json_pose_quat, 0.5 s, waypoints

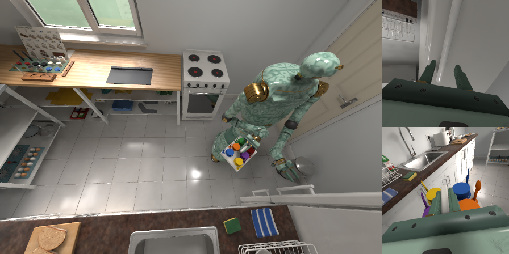R 303 -275 195, 46 -83 -31, -87 -49 1, 16. L 556 62 149, 97 24 0, -24 97 1, 45. Base. Camera 536 -792 1081, -47 16 -87, 17 98 9
{"right": {"position": [0.303, -0.275, 0.195], "rotation": [0.303, 0.699, -0.406, 0.505], "gripper": 0.016}, "left": {"position": [0.556, 0.062, 0.149], "rotation": [0.702, -0.082, 0.702, 0.087], "gripper": 0.045}, "base": [0.000, 0.000, 0.000]}

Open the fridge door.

{"right": {"position": [0.303, -0.274, 0.197], "rotation": [0.304, 0.698, -0.405, 0.506], "gripper": 0.000}, "left": {"position": [0.633, 0.079, 0.150], "rotation": [0.700, -0.087, 0.704, 0.087]}}
